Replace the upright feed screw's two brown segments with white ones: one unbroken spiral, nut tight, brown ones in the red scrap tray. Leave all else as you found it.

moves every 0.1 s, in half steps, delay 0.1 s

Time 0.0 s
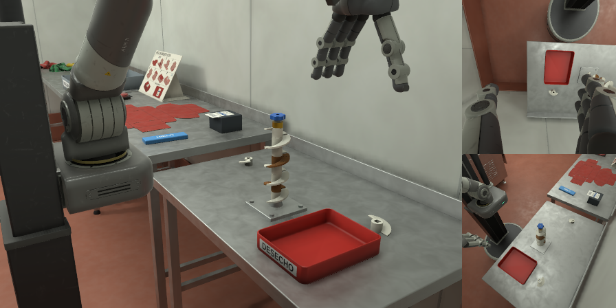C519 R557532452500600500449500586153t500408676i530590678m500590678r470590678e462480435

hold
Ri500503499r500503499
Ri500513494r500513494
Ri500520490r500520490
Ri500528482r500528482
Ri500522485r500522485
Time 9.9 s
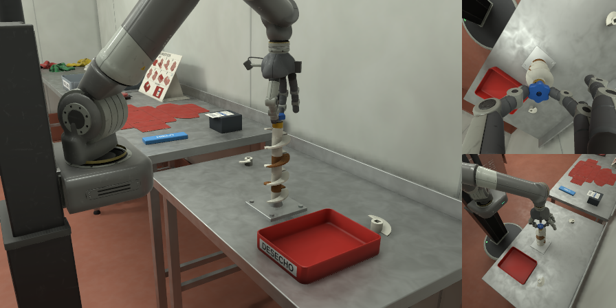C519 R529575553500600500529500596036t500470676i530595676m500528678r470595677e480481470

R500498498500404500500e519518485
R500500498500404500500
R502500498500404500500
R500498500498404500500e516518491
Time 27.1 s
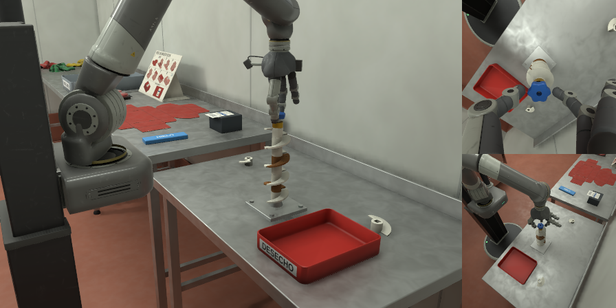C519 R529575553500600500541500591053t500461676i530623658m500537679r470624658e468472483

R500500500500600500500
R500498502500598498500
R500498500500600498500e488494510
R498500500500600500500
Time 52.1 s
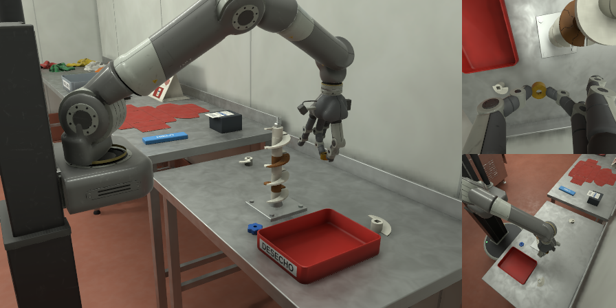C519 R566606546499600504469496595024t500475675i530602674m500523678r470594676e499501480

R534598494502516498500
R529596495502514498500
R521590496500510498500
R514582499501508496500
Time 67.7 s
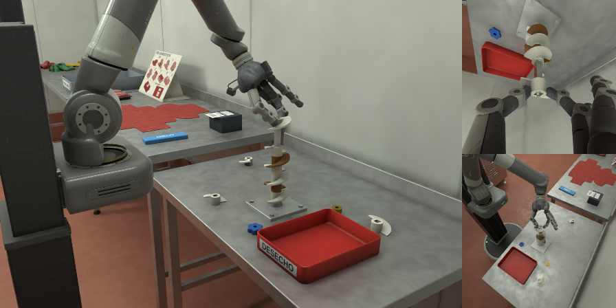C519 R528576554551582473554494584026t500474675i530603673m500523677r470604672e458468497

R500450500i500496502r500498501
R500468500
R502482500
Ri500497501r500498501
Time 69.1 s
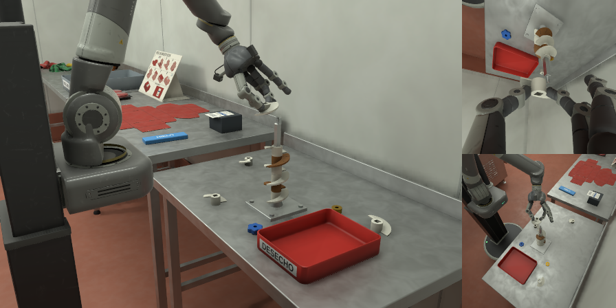C519 R516568552551582472554495584026t500474675i530595676m500523677r470599675e444462493

R445580490
R459592492500500502500
R469598494e561526532
R471600493e568532537
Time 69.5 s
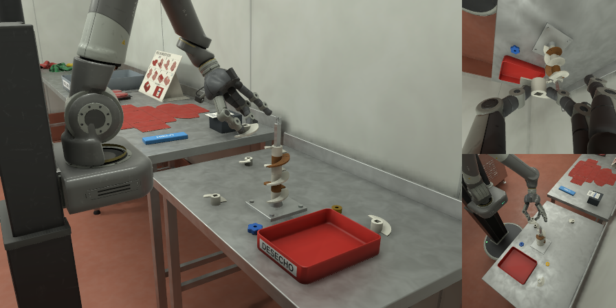C519 R503585549551581472554495584026t500474675i530595676m500523677r470599675e446464497

R472598495500498502500e565538545
R470598497e562544552
R470598495e559550558
R473596493500500500500e556556559
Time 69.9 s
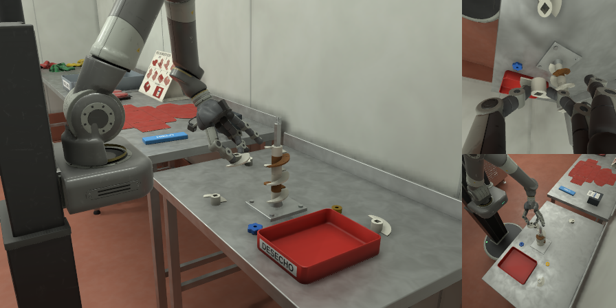C519 R496607548551581472554496584026t500474675i530595676m500523677r470599675e461473507

R474594495
R480590496
R486586497
R490574498
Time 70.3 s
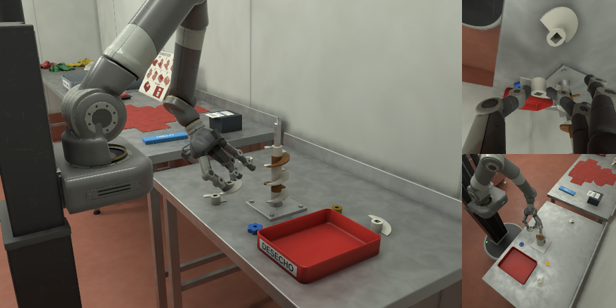C519 R491629547551581471554496584026t500474675i530595676m500523677r470599675e473486521

R496558499
R498542498
R498526500e514524511
R500512500e510514502
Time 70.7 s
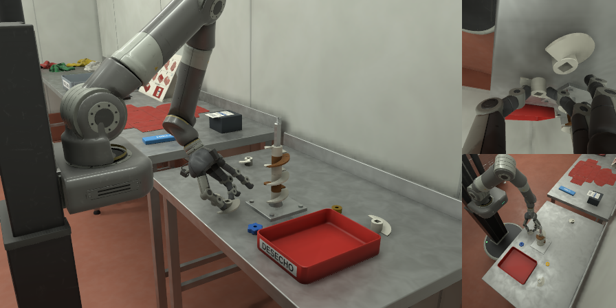C519 R490643546551581471554496584026t500474675i530595676m500523677r470599675e478497530

hold
hold
Rt500512496m500483494r500499500
R500500500t500504499m500494499
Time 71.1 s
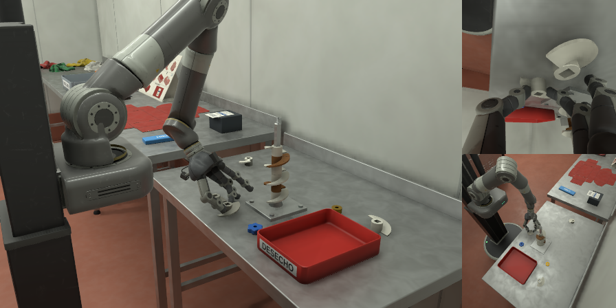C519 R490644546551581472554496584027t500474675i530595676m500523678r470598675e479499530

Rt500499500m500501500r500501500
Rt500498500m500502500r500501500
Rt500497500m500503500
Rt500496500m500504500
Rt500493500i500514492m500507500r500512493
Rt500495500i500520488r500514491
Ri500521487r500513492
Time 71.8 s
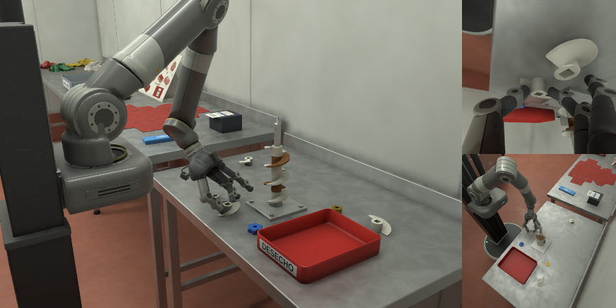C519 R490644546551581472554496584037t500469676i530597675m500528678r470602674e479499530

Ri500515490r500513490
R500498500i500511492r500513489
R496490501i500508494r500510491
R491478504r500505496
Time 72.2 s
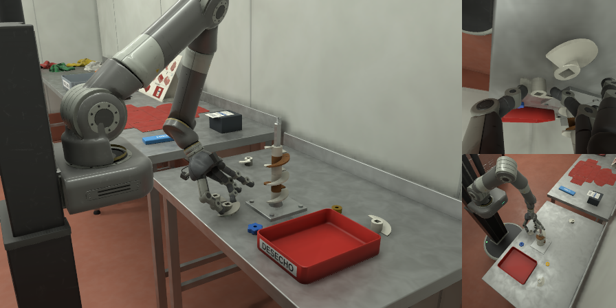C519 R490644546551581472554496584044t500466676i530619661m500532678r470618663e479499530

R486458510i500502498r500503497
R485438514500498500500
R495424513500496500500i500502498r500505496
R510418514500494500500r500507494
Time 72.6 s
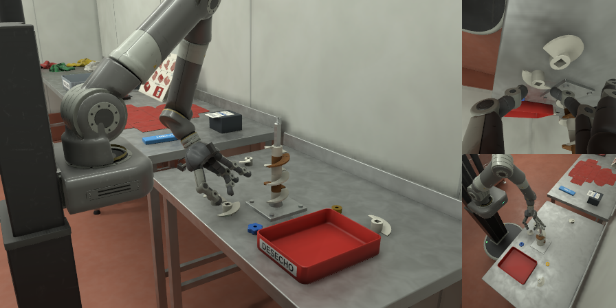C519 R487635549551581472553496585044t500466676i530622659m500532678r470618663e474491527

R532416514500492500500e466442441
R550418513500488500500e469446435
R561420511502486498500e463448434
R563420512502486498500i500503497
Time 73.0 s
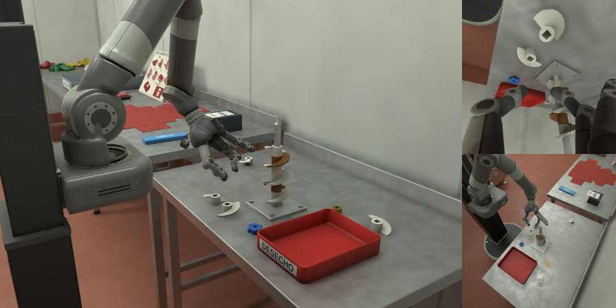C519 R493616552553582476547495588044t500466676i530622659m500532678r470624658e466478514

R563420512502486498500
R565422510502486498500
R566430508502486498500
R562444507502488500500i500504496
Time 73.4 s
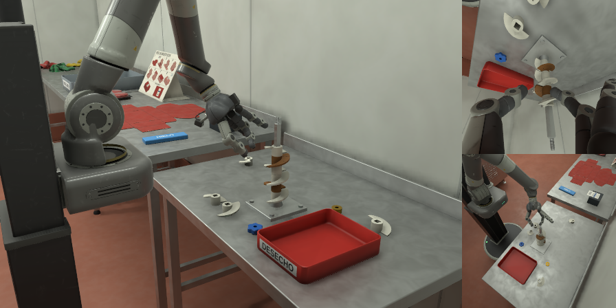C519 R508599554556582484536493593044t500466676i530622659m500533678r470625657e457468501

R560474503502492500500
R558506496500494498500
R548532493500496498500
R536542492
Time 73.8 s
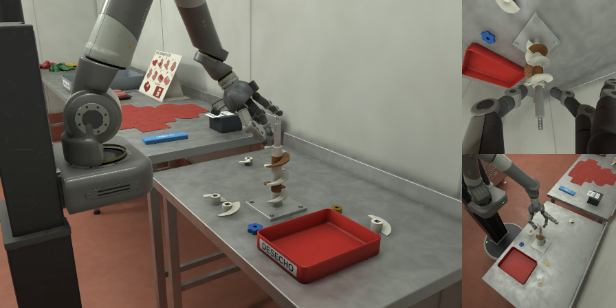C519 R521592555556582489530493595044t500466676i530622659m500533678r470625657e456467496

R524534492e538518505
R515522495e526514501
R507512495
hold
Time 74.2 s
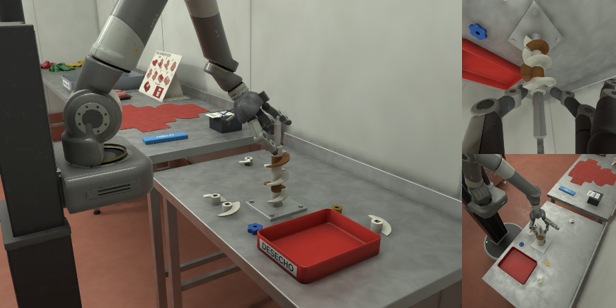C519 R528600554557582489529492595044t500466676i530622659m500533678r470625657e464471498

hold
hold
Rt500504500i500502498m500496500
Rt500512500m500488500
Rm500488500
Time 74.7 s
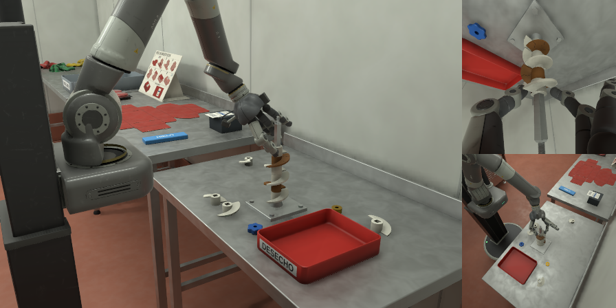C519 R528600553557582490529492595043t500466676i530622659m500532678r470625657e464471498

Rt500512500i500503497m500488500
Rt500501499m500496498r500499500
Rt500506497i500500499m500487495r500496503
Rt500512494i500497503m500478490r500493506
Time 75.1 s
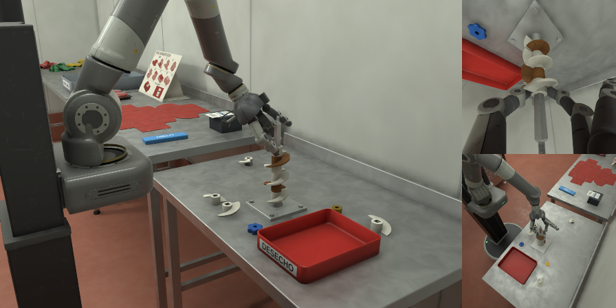C519 R527600553557582490529492595028t500474677i530621661m500525679r470624657e464471498

Rt500515494i500494505m500478491r500492506
R500498500t500516495i500493505m500478492r500492506
R500488500i500493505m500478492r500492506
R500472500i500494504r500492505
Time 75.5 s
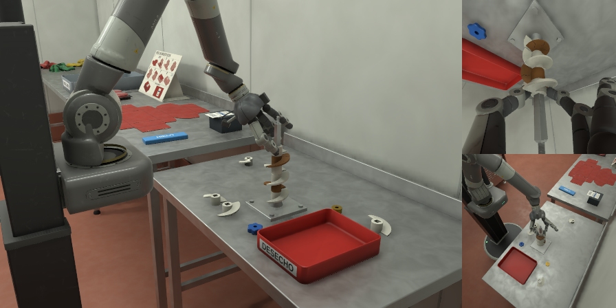C519 R528600553557582490529492595026t500474675i530615665m500523677r470615664e464471498

R500450500i500494504r500492505
R500430500i500494504r500492505
R500418500i500495503r500492505
R500412502r500492505
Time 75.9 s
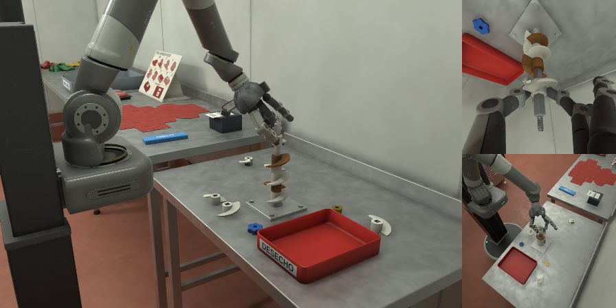C519 R528590553557581490529492595026t500474676i530607671m500523677r470607670e457467494

R500414500r500492504
R500424500i500498501
R500444500
R500468500i500497501r500497501
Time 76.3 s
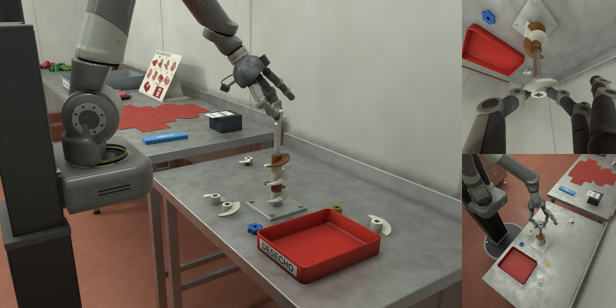C519 R528571553557581490529492595026t500474676i530604673m500523677r470597675e443462490

R502486500
R500496500i500497501
Ri500496502
Ri500495502
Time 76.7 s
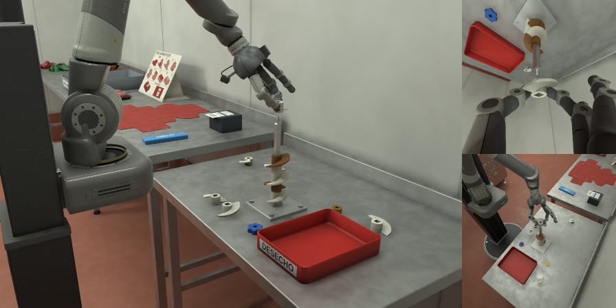C519 R528567554557582490529492595026t500474676i530600674m500523677r470595676e441461489

hold
R493500507
R483502517
R469510535
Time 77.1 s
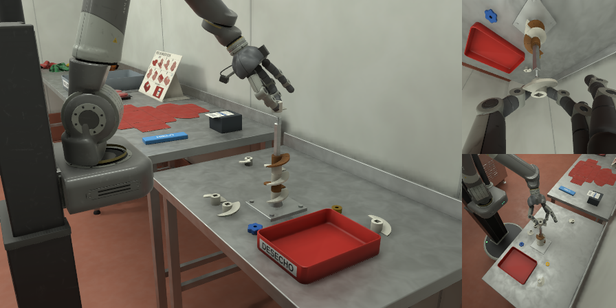C519 R526567555557582490529492595026t500474676i530595676m500523677r470595676e441461489

R456522551
R451544556
R449564554e560524538
R455580547500498502500
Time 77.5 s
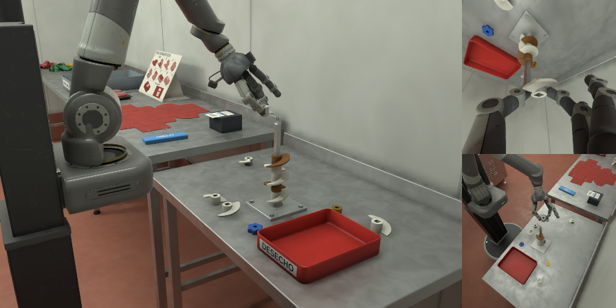C519 R517574565557581489529492595026t500474676i530595676m500523677r470595676e446463494

R462588542
R462590540
R462588540
R462588540
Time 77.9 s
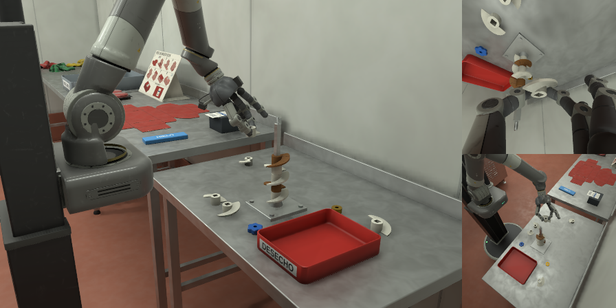C519 R508594575557582489529493596026t500474676i530595676m500523677r470595676e460471506

R462590540
R462588540500498500500e536562572
R464588540
R465588536500498502500
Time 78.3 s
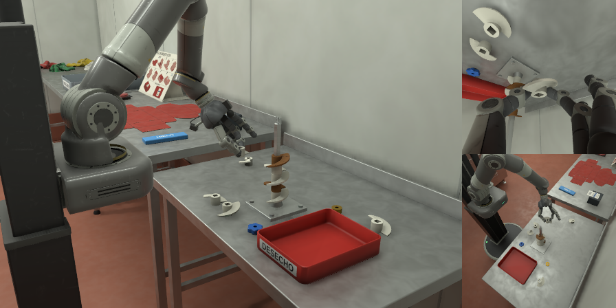C519 R499614584557582489528493596026t500474676i530595676m500523677r470595676e468484522

R468586533
R475584526
R483580517e513562549
R492568509e514554535
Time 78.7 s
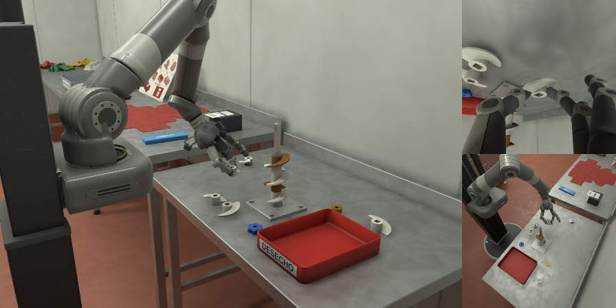C519 R493633591556582489528494596026t500474676i530595676m500523677r470595676e472498537

R498554502e510540524
R498534502e508526514
R498518500
R500508498500500500500
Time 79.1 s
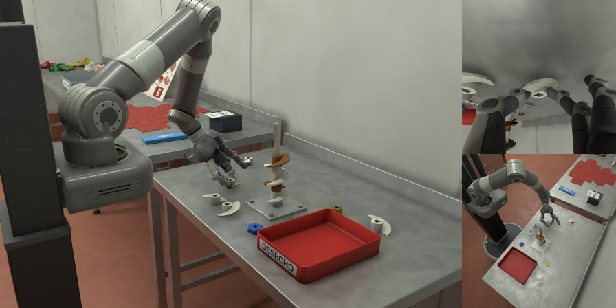C519 R492644592556582489528494596026t500474676i530595676m500523677r470595676e474508544

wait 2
Rt500512496m500483494
Rt500504499m500494499
Rt500499500m500501500
Rt500498500m500502500
Rt500497500m500503500
